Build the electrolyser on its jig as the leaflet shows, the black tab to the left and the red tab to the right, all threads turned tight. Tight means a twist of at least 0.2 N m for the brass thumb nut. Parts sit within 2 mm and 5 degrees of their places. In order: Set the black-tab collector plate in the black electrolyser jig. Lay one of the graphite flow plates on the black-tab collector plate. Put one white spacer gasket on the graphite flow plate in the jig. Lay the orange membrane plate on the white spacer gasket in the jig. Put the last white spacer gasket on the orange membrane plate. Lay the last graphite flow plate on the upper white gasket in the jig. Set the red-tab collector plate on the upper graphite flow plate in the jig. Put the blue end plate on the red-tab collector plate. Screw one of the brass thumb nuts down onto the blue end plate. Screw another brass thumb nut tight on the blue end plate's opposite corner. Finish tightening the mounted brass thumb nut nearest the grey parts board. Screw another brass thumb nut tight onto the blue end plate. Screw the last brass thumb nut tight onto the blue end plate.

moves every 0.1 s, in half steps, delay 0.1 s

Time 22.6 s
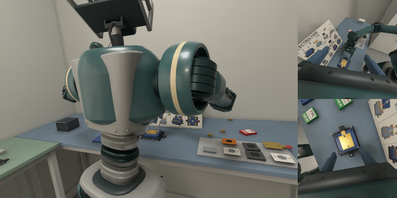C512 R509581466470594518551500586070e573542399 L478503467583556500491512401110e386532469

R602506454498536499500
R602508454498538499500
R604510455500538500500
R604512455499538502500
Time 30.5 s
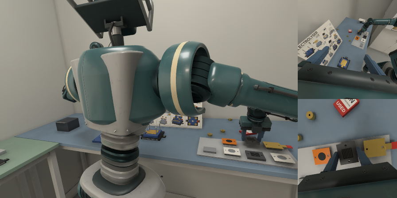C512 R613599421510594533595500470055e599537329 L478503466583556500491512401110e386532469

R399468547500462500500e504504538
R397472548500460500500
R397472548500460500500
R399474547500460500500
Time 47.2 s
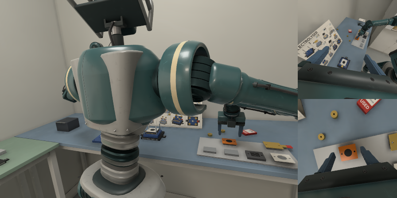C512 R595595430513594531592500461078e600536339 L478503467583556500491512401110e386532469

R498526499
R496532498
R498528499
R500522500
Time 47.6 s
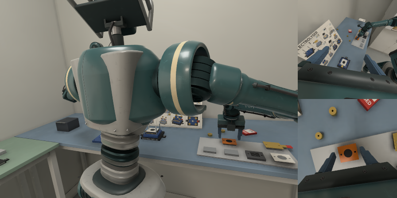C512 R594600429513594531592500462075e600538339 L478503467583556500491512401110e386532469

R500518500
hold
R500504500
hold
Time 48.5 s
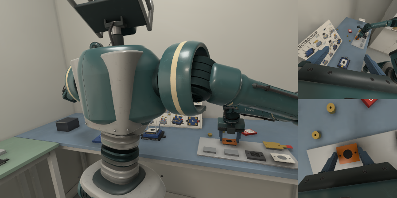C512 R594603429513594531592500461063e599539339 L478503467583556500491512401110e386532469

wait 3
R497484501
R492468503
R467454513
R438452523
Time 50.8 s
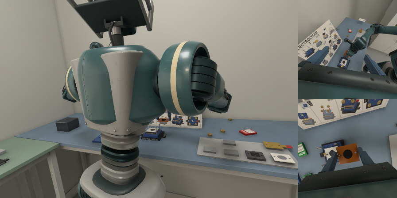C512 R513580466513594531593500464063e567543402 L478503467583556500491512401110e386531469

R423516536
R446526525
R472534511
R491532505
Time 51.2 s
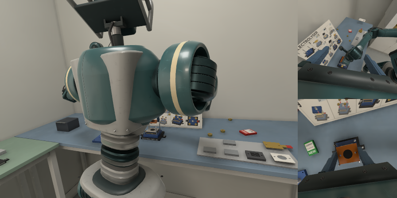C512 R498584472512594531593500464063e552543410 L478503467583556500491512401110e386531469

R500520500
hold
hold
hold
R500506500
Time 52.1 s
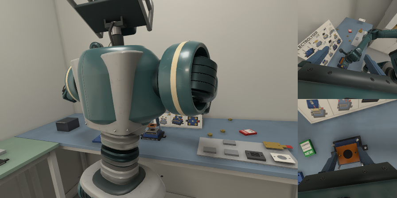C512 R498591472512594532593500464063e551545409 L478503467583556500491512401110e386532469

R500532500
R500528500
R500518500
hold
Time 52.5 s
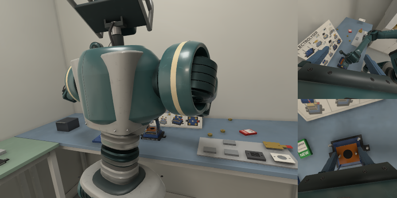C512 R498596472512594532593500464063e550548408 L478503467583556500491512401110e386532469

hold
hold
R500500500500500500510
R500500500500500500508
hold
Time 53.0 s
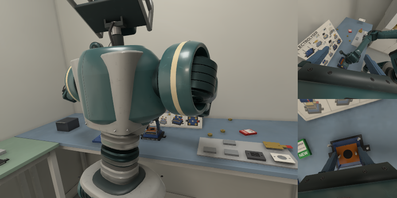C512 R498597472512594532593500464064e550548408 L478503467583556500491512401110e386532469

hold
R500492500
R500476500
R506452496500500500507
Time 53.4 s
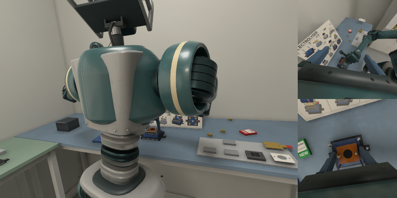C512 R498596472512594532593500464071e550548408 L478503467583556500491512401110e386532469

R514426489
R535428475
R564452455
R584478441
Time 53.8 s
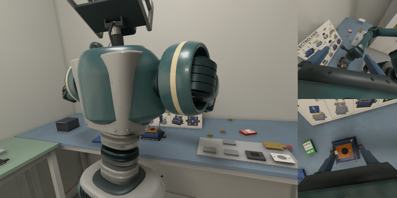C512 R503582469512594532593500464078e555543409 L478503467583556500491512401110e386532469

R592490434
R592496434
R591500436
R591506436
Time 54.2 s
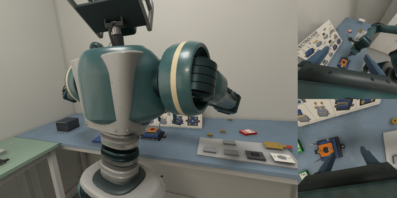C512 R522580456512594532593500464078e573543397 L478503467583556500491512401110e386532469

R591508436500502500500
R590510435
R590510435
R591510437
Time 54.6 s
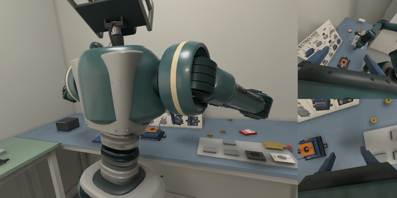C512 R541582442513594533593500463078e588543378 L478503467583556500491512401110e386532469

R591510437497502501500
R591510437
R591510437
R591510437
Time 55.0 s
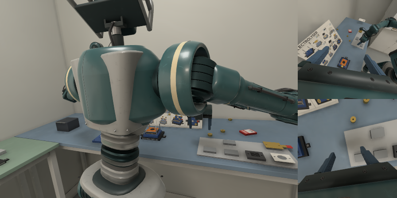C512 R560584429513594532593500463078e598540355 L478503467583556500491512401110e386532469

R591510437
R592510438502502501500
R592510438
R593510441
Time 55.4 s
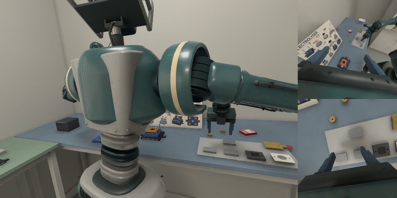C512 R579586416513594532593501462078e600533331 L478503467583556500491512401110e386532469

R596510444
R598510445500502500500
R598510445
R597510447
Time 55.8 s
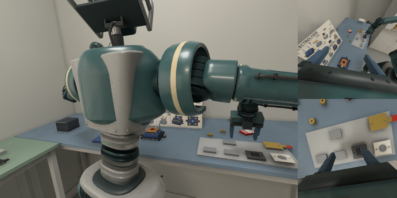C512 R599588404512594532592501462078e597524314 L478503467583556500491512401110e386532469

R597510447501502498500
R597512447
R594512448
R573518460
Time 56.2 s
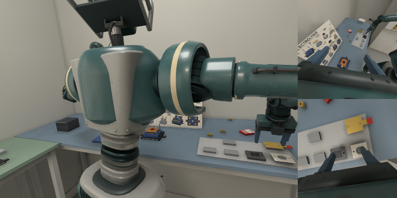C512 R619590393513594532592500461078e594518306 L478503467583556500491512401110e386532469

R539528479
R514528494
R503516499
hold
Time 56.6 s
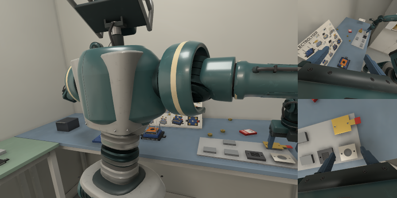C512 R627595389513594532592500461078e594518305 L478503467583556500491512401110e386532469

hold
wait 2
R497514501500500500497
R495526502500500500497
R496532500
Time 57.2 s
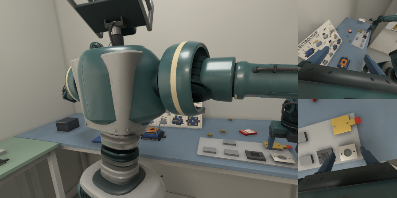C512 R627596389513594532592500461078e594518305 L478503467583556500491512401110e386532469

R497528501
R498524499
R500518500
R502510501
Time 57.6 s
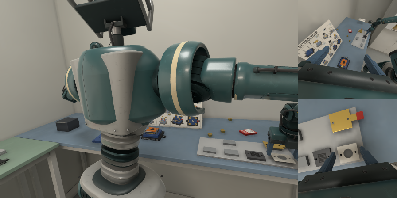C512 R626602389513594532592500461075e594521307 L478503467583556500491512401110e386532469

R500504500
hold
R500500500500498500483
R500500500
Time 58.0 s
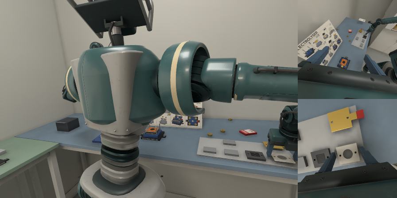C512 R626603389513594532592500461075e595521307 L478503467583556500491512401110e386532469

hold
hold
hold
hold
R500484500
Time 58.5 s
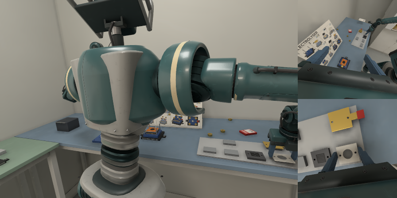C512 R626603389513594532593500462063e595521307 L478503467583556500491512401110e386532469

R492468503
R464456518
R434456535
R414462545
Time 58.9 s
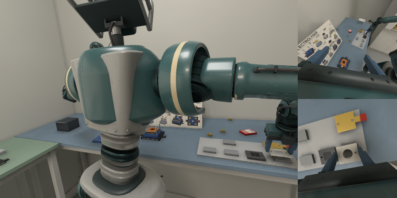C512 R621597391513594532593500462063e594519306 L478503466583556500491512401110e386532469

R406468548
R404470551e514514531
R404472551499498502500e517516542
R405478554
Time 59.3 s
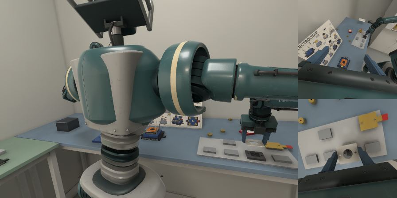C512 R602590401513594532592500462063e596521309 L478503466583556500491512401110e386532469

R405482554
R408484557
R409486560498498499500
R408488562
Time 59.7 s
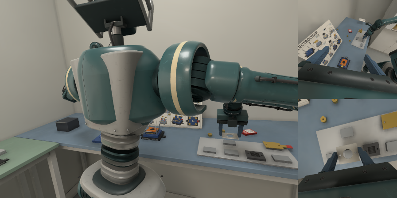C512 R583586413513594532593500462063e600528322 L478503466583556500491512401110e386532469

R408488562
R409490560
R409488560
R409488560e475526619
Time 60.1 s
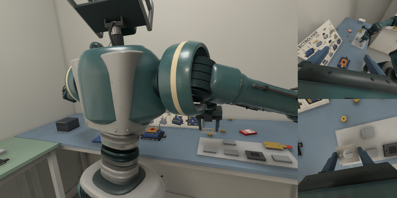C512 R564583426513594532593500463063e600537344 L478503467583556500491512401110e386532469

R408488562500498500500e469518618
R409488563
R409488563
R408490562
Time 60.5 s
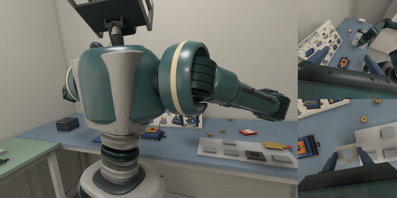C512 R544581439513594532593500463063e594542369 L478503467583556500491512401110e386532468

R408494562
R411496564
R410500565
R412504566
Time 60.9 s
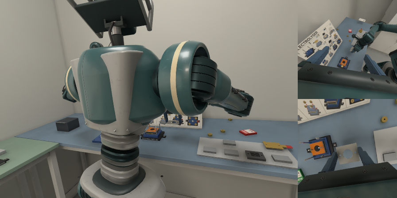C512 R525580452513594531593500463063e580544390 L478503467583556500491512401110e386532469

R412506566503498499500
R412508566
R415510565
R431516555
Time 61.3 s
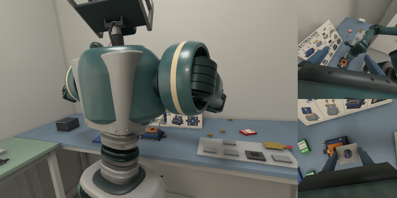C512 R507581465513594532593499464063e563543404 L478503467583556500491512401110e386532468

R452524539
R476530522
R492530507
R499522502
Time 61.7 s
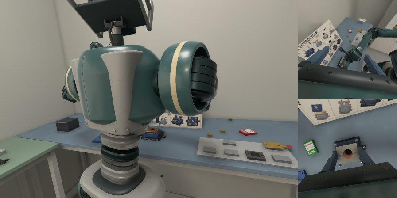C512 R498586472513594532593500464063e551543410 L478503467583556500491512401110e386532468

hold
hold
hold
R501506498
R501512498
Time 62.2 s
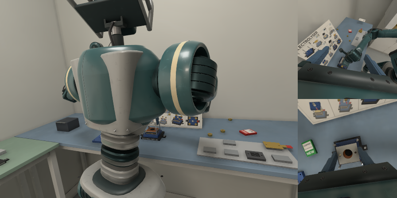C512 R498588472512594532593500464063e551544410 L478503467583556500491512401110e386532468

R501516498
R500518500
R500524500
R500526500
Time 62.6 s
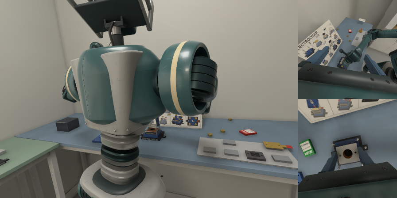C512 R498591472512594532593500464063e551545409 L478503467583556500491512401110e386532468

R500522500
R500516500
hold
hold
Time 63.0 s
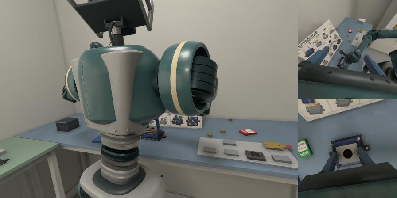C512 R498596472512594532593500464063e550547408 L478503467583556500491512401110e386532468

R502500501
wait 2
R500500500
R500500500500500500510
R500500500500500500508
hold
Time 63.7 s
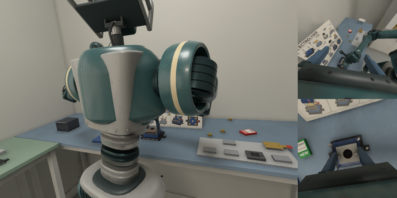C512 R498596472512594532593500464064e551547408 L478503467583556500491512401110e386532468

hold
R500492500
R500476500
R504452495500500500507
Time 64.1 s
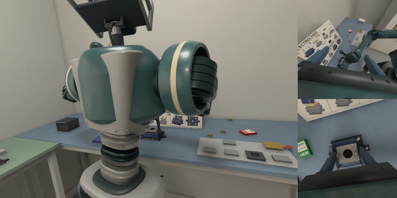C512 R498595472512594532593500464071e551547408 L478503467583556500491512401110e386532468

R513428486
R535432468
R560460445
R579486429
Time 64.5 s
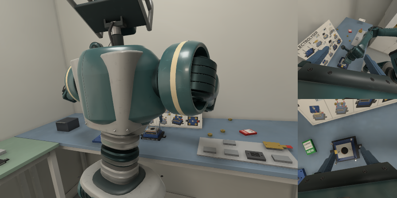C512 R503582468512594533593500464078e556543409 L478503467583556500491512401110e386532468

R585494426
R585496426497500501500
R587500427
R588502429498502499500
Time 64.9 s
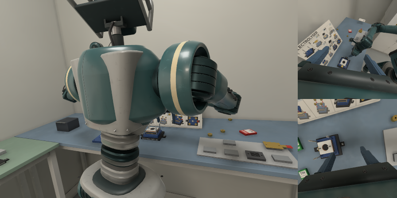C512 R520580453512594532593500464078e573544397 L478503467583556500491512401110e386532468

R591506433
R591508436
R592510438
R594510439499502502500
